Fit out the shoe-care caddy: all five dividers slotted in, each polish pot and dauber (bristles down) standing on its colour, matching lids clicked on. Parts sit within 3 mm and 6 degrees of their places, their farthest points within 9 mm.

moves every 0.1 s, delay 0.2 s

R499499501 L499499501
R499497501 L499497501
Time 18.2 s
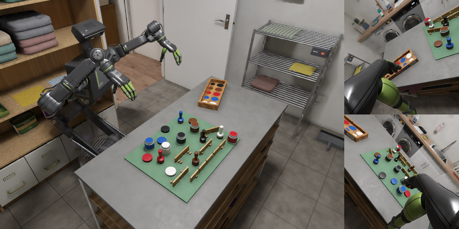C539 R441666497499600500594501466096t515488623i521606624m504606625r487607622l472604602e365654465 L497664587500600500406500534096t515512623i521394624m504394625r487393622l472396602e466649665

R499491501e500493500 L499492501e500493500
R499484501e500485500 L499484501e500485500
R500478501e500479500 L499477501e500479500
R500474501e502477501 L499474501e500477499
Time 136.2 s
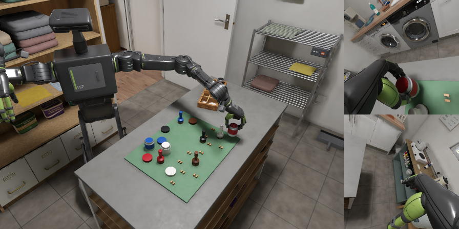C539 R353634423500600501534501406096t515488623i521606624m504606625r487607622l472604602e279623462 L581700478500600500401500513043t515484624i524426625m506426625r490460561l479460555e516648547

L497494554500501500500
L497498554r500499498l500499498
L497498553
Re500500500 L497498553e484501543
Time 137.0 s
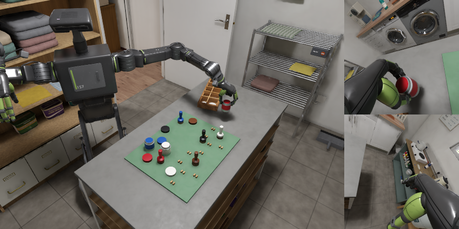C539 R353634424500600501534501406096t515488623i521606624m504606625r487607622l472604602e280623462 L580696524500600500401500514043t515484624i524426625m506426625r490459556l478459551e508646587

L497498554
L497498553e475502528
L497499553e476503526
L497501553e476503523
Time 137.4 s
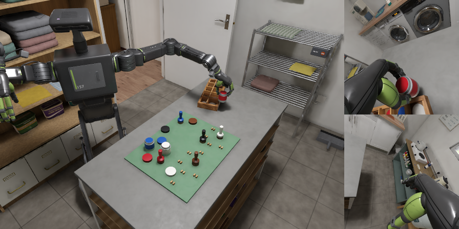C539 R353634424500600501534501406096t515488623i521606624m504606625r487607622l472604602e280623462 L579696548500600500401500515043t515484624i524426625m506426625r490457556l478458551e498646603

L497502553e479504519
L497503549
L497505542
L498506532
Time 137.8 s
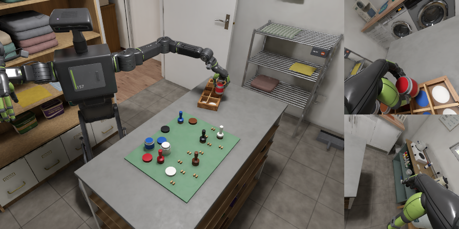C539 R353634424500600501534501406096t515488623i521606624m504606625r487607622l472604602e280623462 L578697572500600500401500515043t515484624i524426625m506426625r490457556l478458551e488647613

L499507522
L499506511
L499504504
hold
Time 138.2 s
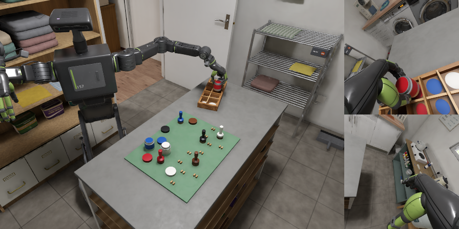C539 R353634424500600501534501406096t515488623i521606624m504606625r487607622l472604602e280623462 L578701585500600500401500515043t515484624i524426625m506426625r490457556l478458551e483649617

hold
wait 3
L499499498
hold
L500499498
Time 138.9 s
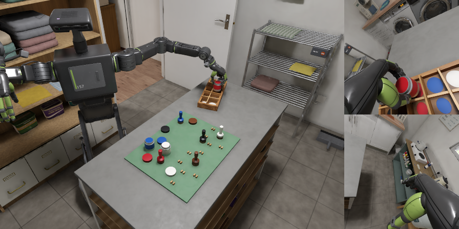C539 R353634424500600501534501406096t515488623i521606624m504606625r487607622l472604602e279623462 L578702585500600500401500515043t515484624i524426625m506426625r490457556l478458551e483649617

hold
L499498499
hold
L499501500500501499500
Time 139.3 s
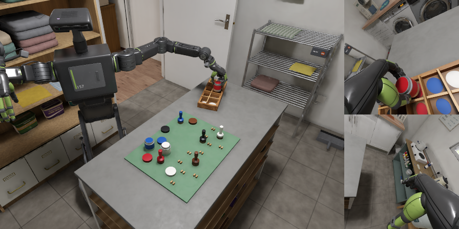C539 R353634424500600501534501406096t515488623i521606624m504606625r487607622l472604602e279623462 L578702585500600500401500515043t515484624i524426625m506426625r490457556l478458551e483649617

L500505500
L500511500
L500516499
L499516499
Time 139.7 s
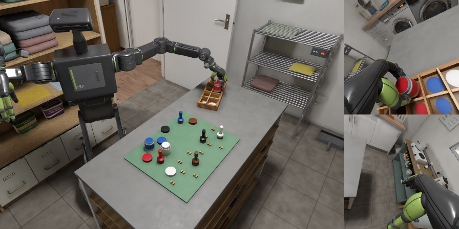C539 R353634424500600501534501406096t515488623i521606624m504606625r487607622l472604602e279623462 L578704585501600500401501516043t515484624i524426625m506426625r490457556l478458551e483650617

L499513499
L499509499
L499505499
hold
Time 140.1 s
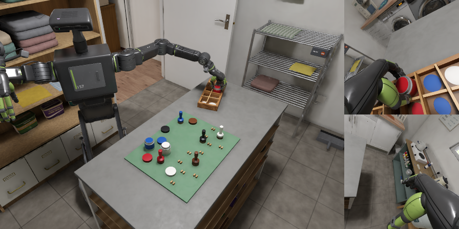C539 R353634424500600501534501406096t515488623i521606624m504606625r487607622l472604602e280623462 L578711585501600500401501516043t515484624i524426625m506426625r490457556l478458551e483652617

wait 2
L500500499t502473494i498514497m500514496
Lt500491499i499505499m500505499
Lt500501500i500499500m500499500
Lt500503500i500497500m500497500
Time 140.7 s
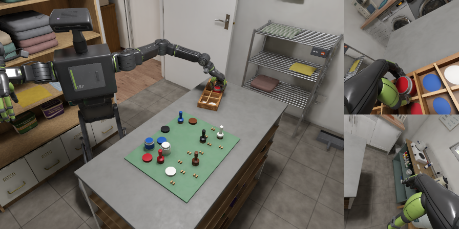C539 R353634424500600501534501406096t515488623i521606624m504606625r487607622l472604602e280623462 L578712585501600500401501516043t515484624i524426625m506426625r490457556l478458551e483652616

Lt500504500i500495500m500495500
Lt500512500i500486500m500486500r500501502l500500503
Lt500509500i500489500m500488500r500502506l500501503
Lt500505500i500493500m500492500r500501505l501502506
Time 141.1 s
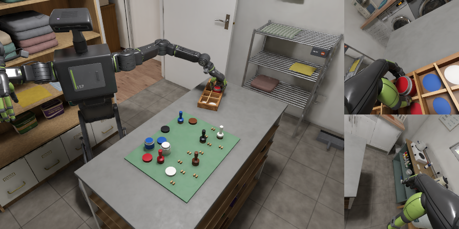C539 R353634424500600501534501406096t515488623i521606624m504606625r487607622l472604602e280623462 L578712585501600500401501516051t515488625i524421625m506422626r490457556l478458551e483652616

Lr500501503l500501504
L499498500t500499500r500500502l500500503
Lt500499500r500500502l500500502
L499497499r500500502
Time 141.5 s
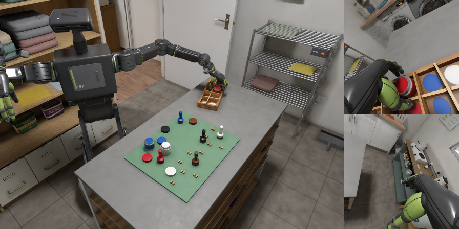C539 R353634424500600501534501406096t515488623i521606624m504606625r487607622l472604602e280623462 L578712585501600500401501516068t515495625i524412626m506412626r490459562l478460557e483652616

L499496499r500500502
L499491499r500500502l500500501
L498484498
L494476488500503500500r500501501e498496502
L489473477500507500500r500501501l501501501
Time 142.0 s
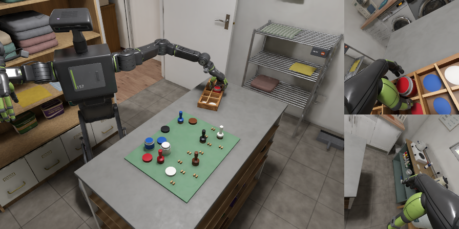C539 R353634424500600501534501406096t515488623i521606624m504606625r487607622l472604602e280623462 L578711585501600499401501516068t515495625i524412626m506412626r490459564l478460558e483652617

L483479463500512500500
L478488454501515500500
L475495450501516500500
L474498450500516501500
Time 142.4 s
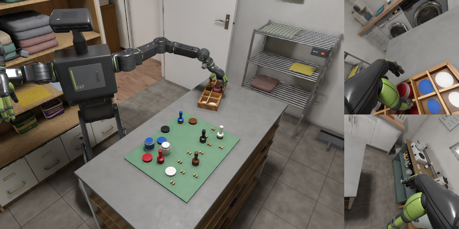C539 R353634424500600501534501406096t515488623i521606624m504606625r487607622l472604602e280623462 L574701576501600499403502526068t515495625i524412626m506412626r490460566l479461560e482649618

L473499451500516501500e504503497
L472499452500516500500
L471499452500516500500
L470500453500516501500
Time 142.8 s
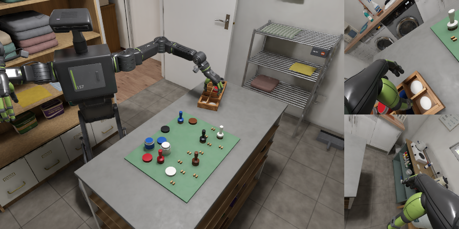C539 R353634424500600501534501406096t515488623i521606624m504606625r487607622l472604602e280623462 L562700554501600500412501548068t515495625i524412626m506412626r490460566l479461560e483649617

L469499454499516501500e512501490
L467499454499516500500e512502490
L466499455500515500500e514501488
L466499456500516500500e516501485
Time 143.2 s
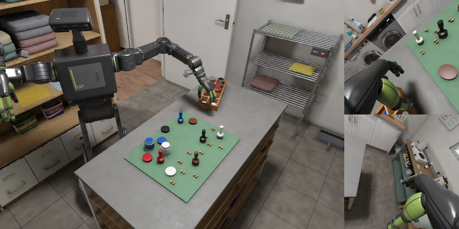C539 R353634424500600501534501406096t515488623i521606624m504606625r487607622l472604602e279622462 L549700534501600500427500568068t515495625i524412626m506412626r490460566l479461560e488648613

L466499457500516500500
L464500458500516500500
L462500459500516501500
L462499460500516501500
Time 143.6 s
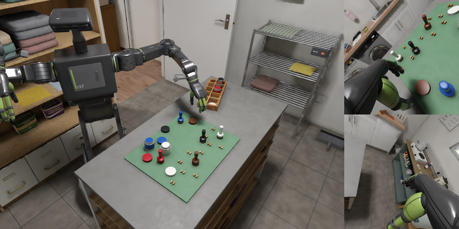C539 R353634424500600501534501406096t515488623i521606624m504606625r487607622l472604602e279622462 L535700515501600500445501584068t515495625i524412626m506412626r490460566l479461560e495648607

L461499460499516500500e520500472
L461499461499515500500e519502470
L460499463500515500500
L458498464500516500500
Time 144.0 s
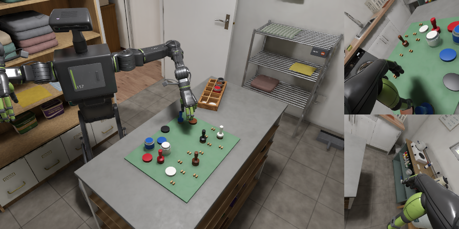C539 R353634424500600501534501406096t515488623i521606624m504606625r487607622l472604602e280623462 L518700497501600500467500594068t515495625i524412626m506412626r490460566l479461560e503647596

L458500465500516501500
L457500465500516501500
L456501466499516500500
L456502468499515500500
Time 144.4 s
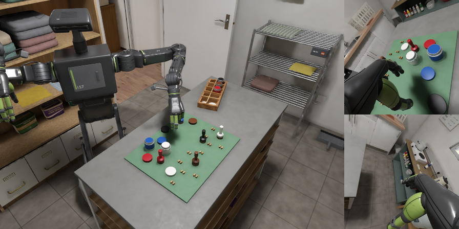C539 R353634424500600501534501406096t515488623i521606624m504606625r487607622l472604602e280623462 L500700481501600500490500600068t515495625i524412626m506412626r490460566l479461560e511647581

L459503471500514500500
L464505476500513500500e505499459
L472507482499510500500e503499469
L481507488499506501500e501500479
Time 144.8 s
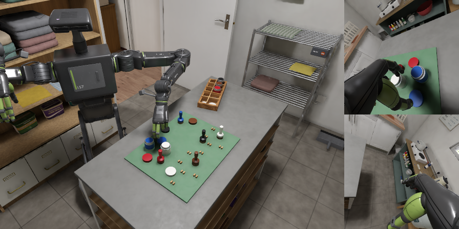C539 R353634423500600501534501406096t515488623i521606624m504606625r487607622l472604602e280623462 L481702467501600500513500599068t515495625i524412626m506412626r490460566l479461560e516647560

L489507495500503501500
L495504499
L499502501
hold
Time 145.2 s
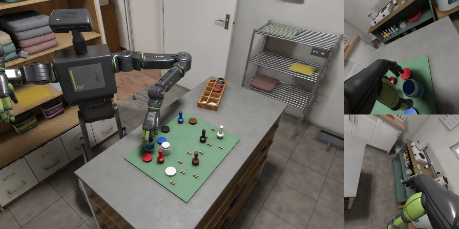C539 R353634423500600501534501406096t515488623i521606624m504606625r487607622l472604602e280623462 L472705461500600500524500597068t515495625i524412626m506412626r490460566l479461560e517646550

hold
hold
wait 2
L501499502
hold
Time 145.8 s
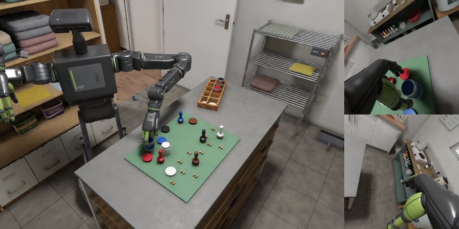C539 R353634423500600501534501406096t515488623i521606624m504606625r487607622l472604602e280623462 L472706461500600500524500597068t515495625i524412626m506412626r490460566l479461560e517647550

hold
hold
L499509502t500496500i500504500m500505500
L498517502500501499500
L498517501t500496500i500504500m500505500
